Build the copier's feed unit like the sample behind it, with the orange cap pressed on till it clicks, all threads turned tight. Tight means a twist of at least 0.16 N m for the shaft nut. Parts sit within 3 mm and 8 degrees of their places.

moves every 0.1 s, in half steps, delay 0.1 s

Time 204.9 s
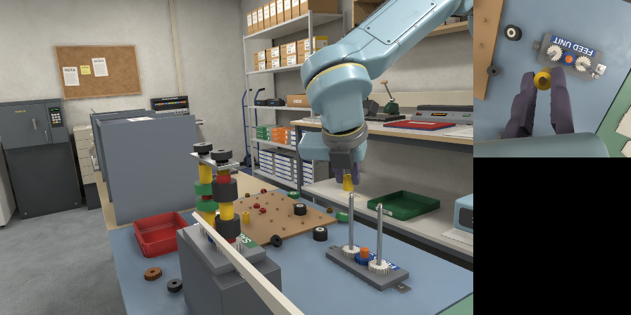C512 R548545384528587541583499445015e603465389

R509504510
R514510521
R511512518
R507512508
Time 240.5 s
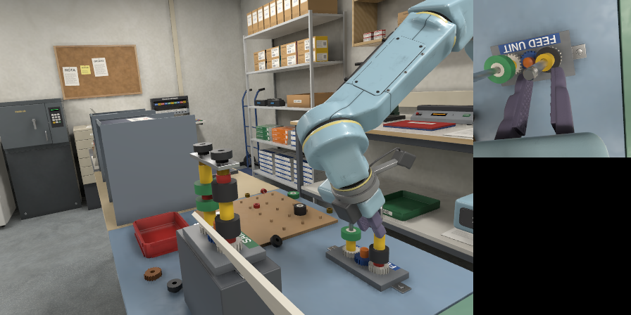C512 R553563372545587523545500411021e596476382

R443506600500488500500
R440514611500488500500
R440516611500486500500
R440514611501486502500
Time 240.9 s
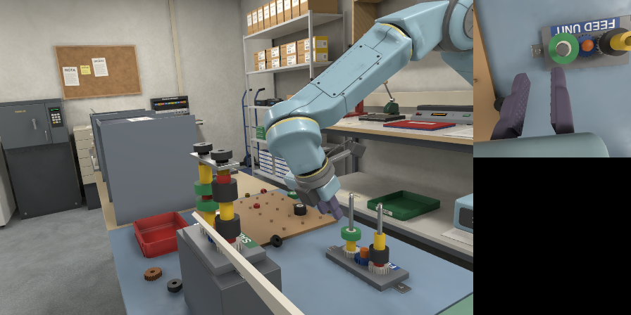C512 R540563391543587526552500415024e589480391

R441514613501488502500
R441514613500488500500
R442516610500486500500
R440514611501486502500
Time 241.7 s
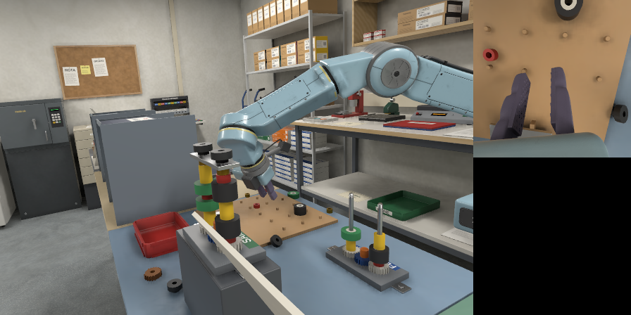C512 R515569439537587534568499427024e573498416

R466508564501492502500
R482504532
R495502510
hold
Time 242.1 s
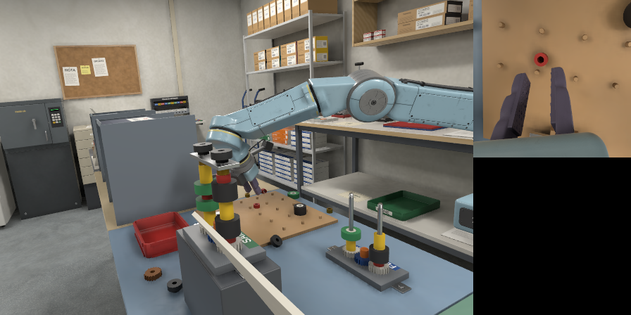C512 R508571454534587536572500431024e569510426

hold
R505518509
R509534518
R510542520499500498500
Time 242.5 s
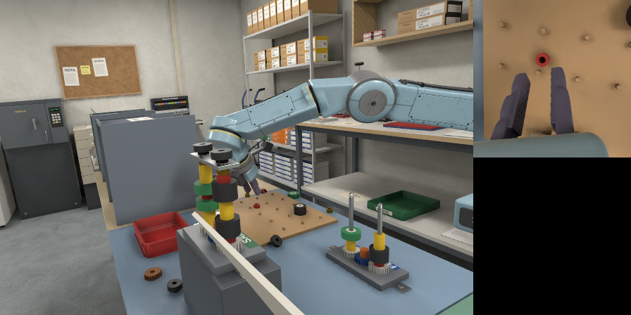C512 R508573455534587536572500431024e569510426

R506540515
R504534505
R501524502
R499512498
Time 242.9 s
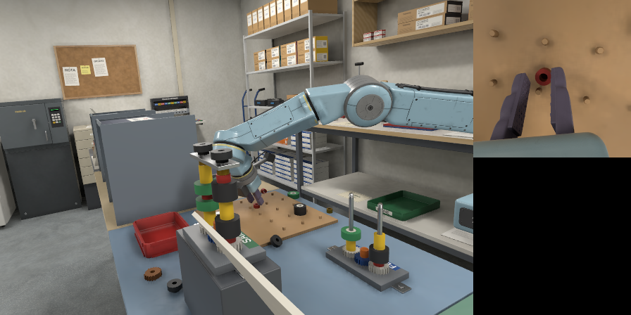C512 R509581457535587536572499431024e569512428

R500504500
hold
R500500500
R500500500500500500476
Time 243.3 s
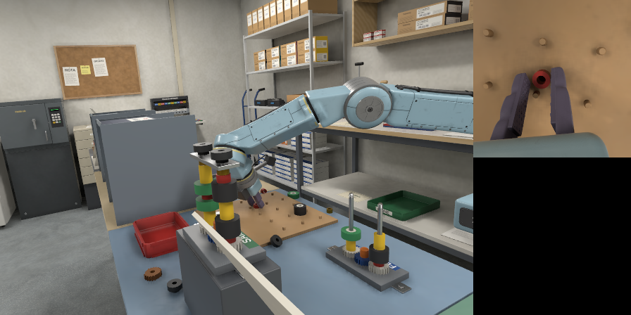C512 R510582457535587536572499431024e569513428

R500500500
hold
hold
hold
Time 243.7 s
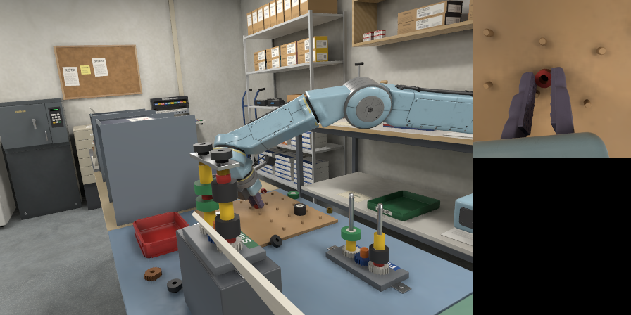C512 R509582457535587536572499431017e569513428

hold
hold
hold
R501476496
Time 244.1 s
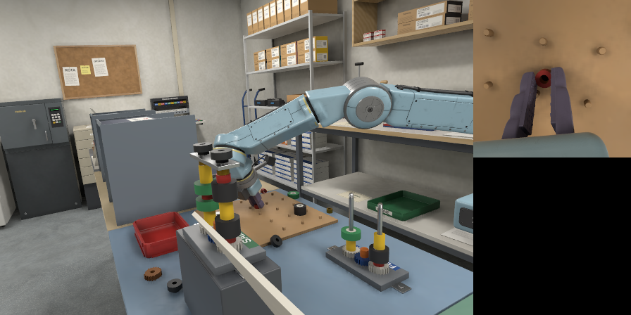C512 R509582457535587536572499431016e569513428

R507454488500502500500
R523446456501506502500
R538454424500510500500
R547458403500512500500
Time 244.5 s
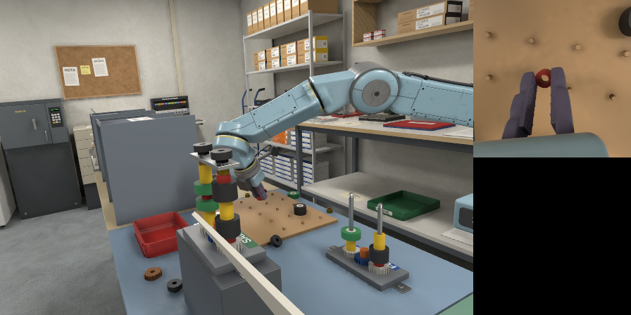C512 R513574451535587535570500429016e571505424

R552458398500514500500
R553458395499514498500
R554458393499514498500
R554458391499514498500
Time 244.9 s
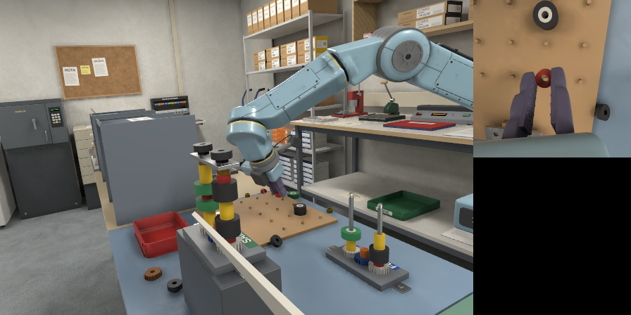C512 R524565429539587531563500422016e578489412

R552458393500514500500
R552458393500516500500
R553458395500516500500
R553460395499514498500
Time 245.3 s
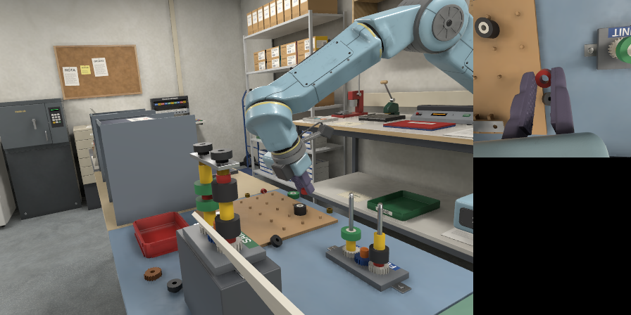C512 R535555406541587527554500416016e586478401

R552460400499514498500
R541468419500512500500
R529476442500508500500
R514488469
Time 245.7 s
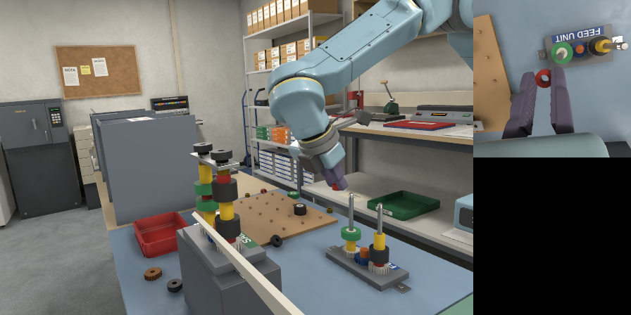C512 R545548387544587523546501411016e595471392

hold
R500500500
hold
R502502499
R514506506
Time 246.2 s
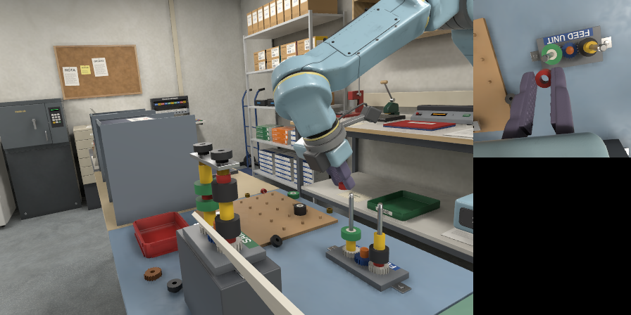C512 R546547384544587523545500411016e596470391

R524510512
R522512510
R510512505e505498494
R502514501e500506492
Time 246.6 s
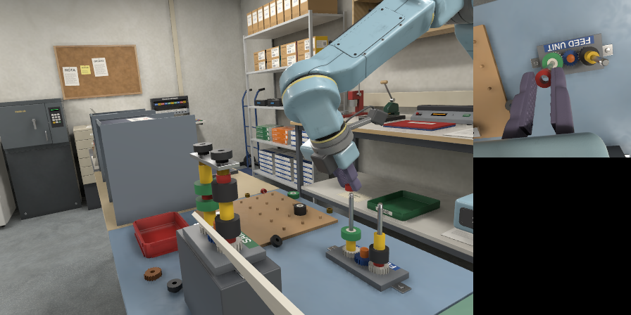C512 R550549386544587523545500411016e598468391

R500516500
R498518501
R500520500
R500536500
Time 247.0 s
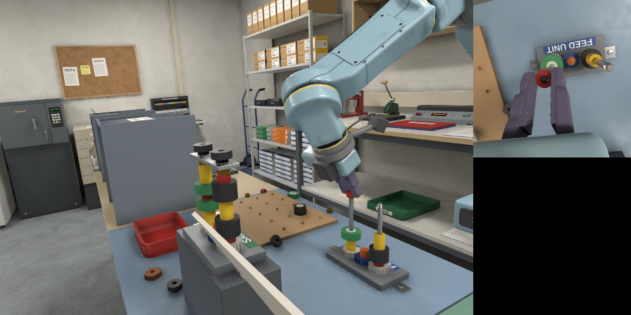C512 R550552386544587523545500411016e598469390

R500558500
R500572500
R500558500
R500542500
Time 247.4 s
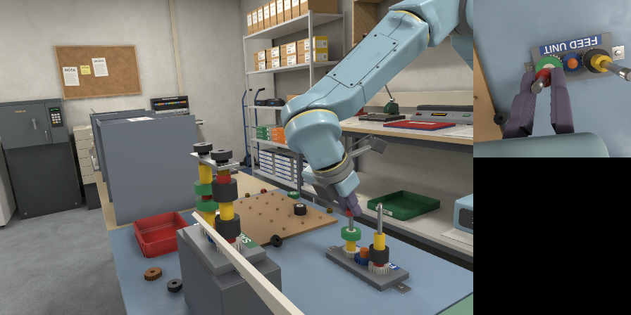C512 R550562386544587523545500411016e594474389

R500526500
R500512500
hold
hold
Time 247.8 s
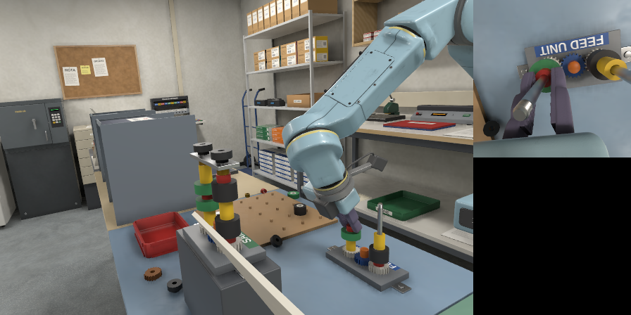C512 R550569386544587523545500411015e592477388

R500500500499500498510
R500500500499500498506
hold
hold
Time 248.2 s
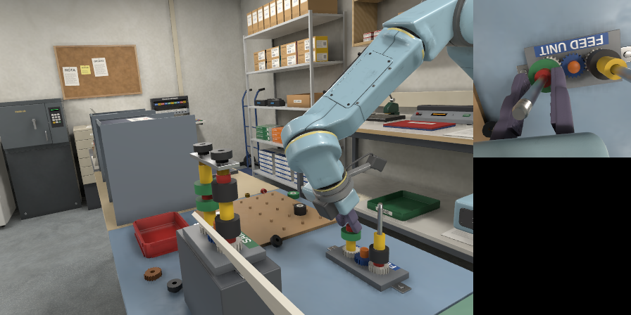C512 R550569386545586523545500411022e592477388

R500500500
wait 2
R490484495
R479470492
R474466510
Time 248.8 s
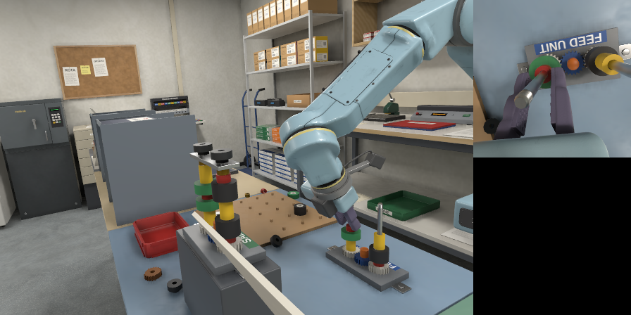C512 R548566385545587523545500411022e592477388

R474474539500500500520
R479490577
R485506606
R488516618
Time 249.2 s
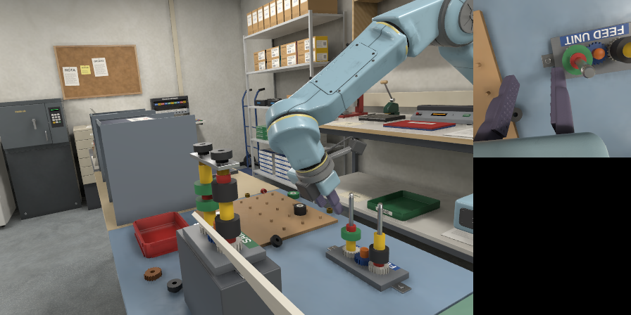C512 R543563400545587522545500411042e589476396

R488516618
R490516615
R490518617
R488516618501502502500
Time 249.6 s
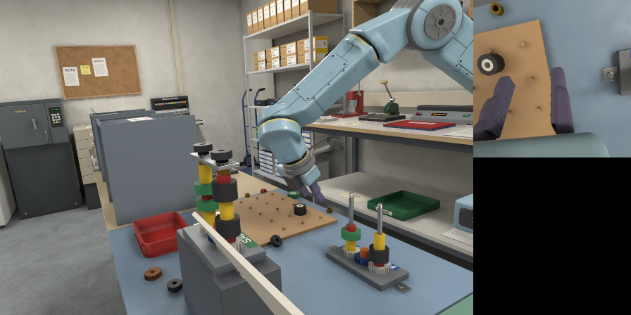C512 R541567425545586522545499411042e586477408

R488516618
R490516617
R490518615
R490516615
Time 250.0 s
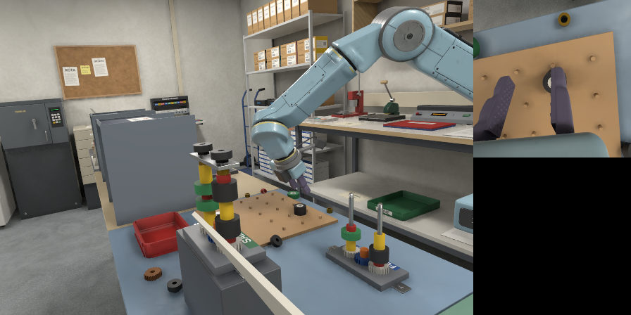C512 R539570447545587522544500410042e583479418

R490516611
R491512590
R493508562
R497504532
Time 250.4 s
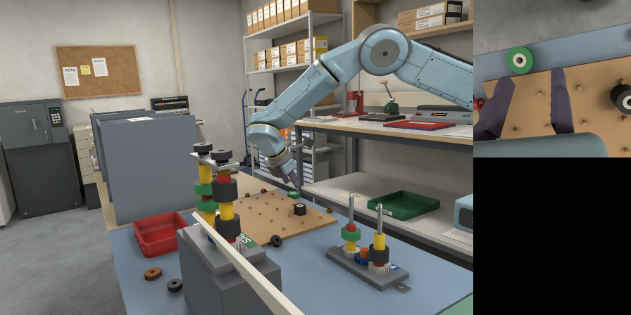C512 R537573470545587522544500410042e579486433

R499502511
hold
hold
R507516508
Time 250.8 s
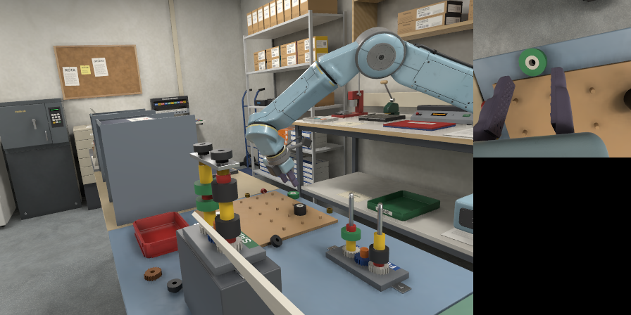C512 R537573472545587522544500410042e579487434

R514534519
R514542519
R509538510
R503532503
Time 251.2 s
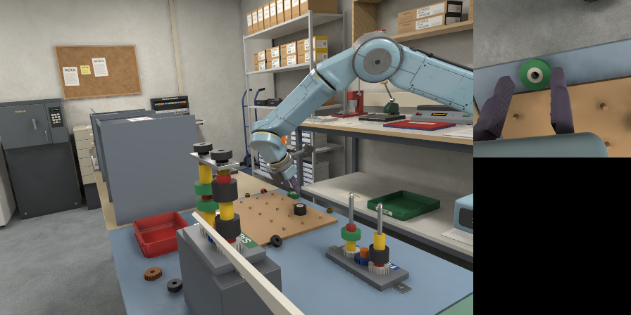C512 R539580475545587522544500410042e578489435

R501522502
R500510500
R500504500
hold
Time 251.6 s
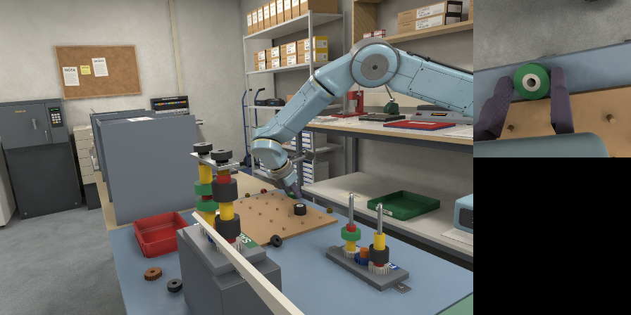C512 R540584475545587522544500410042e577491436

hold
R500500500500500500460
R500500500500500500460
R500500500500500500460
R500500500500500500464
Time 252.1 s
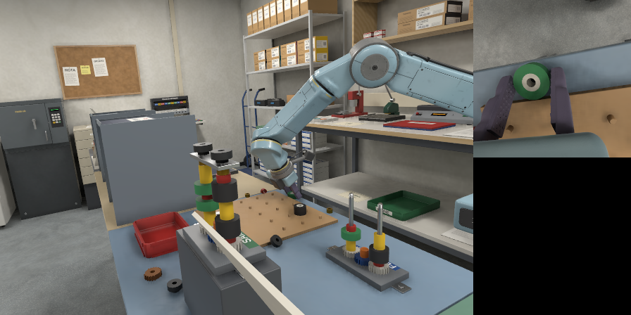C512 R539584475544587522544500410035e577492436

hold
hold
hold
hold
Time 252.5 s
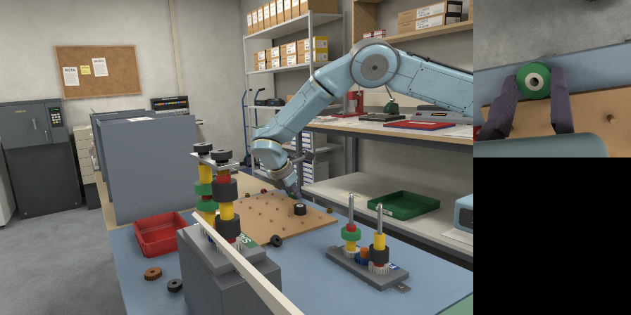C512 R539584475544587522544500410034e577492436

R501476496
R502452485e511470480
R503446451
R505458417
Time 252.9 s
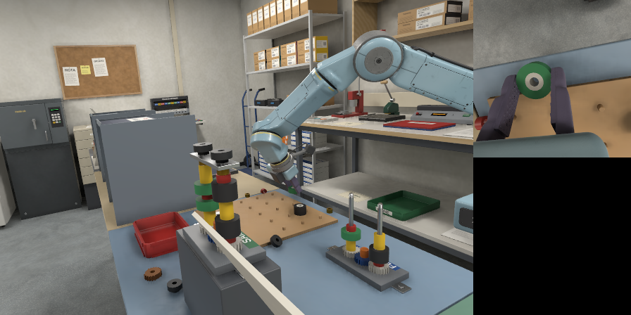C512 R540578472544587522544500410034e578488434

R507462394
R506460386
R506462384
R508462383
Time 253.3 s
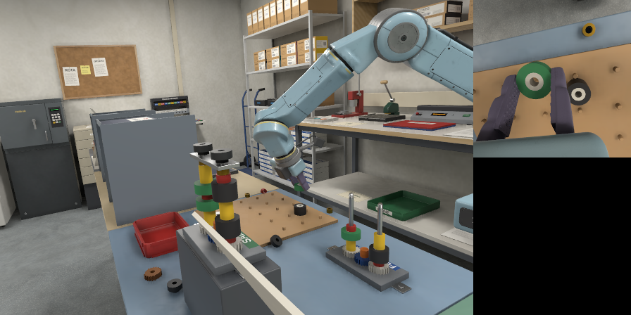C512 R541569450544587522544500410034e582479422

R508462383
R508462383
R508462385
R508460383
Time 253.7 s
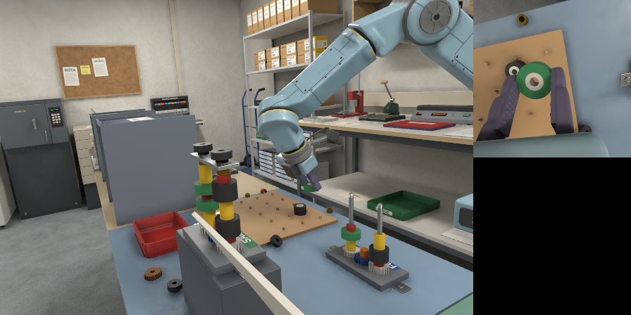C512 R542561424544587522544500410034e588473409

R506462384
R506464384
R508464385499500498500
R508464391
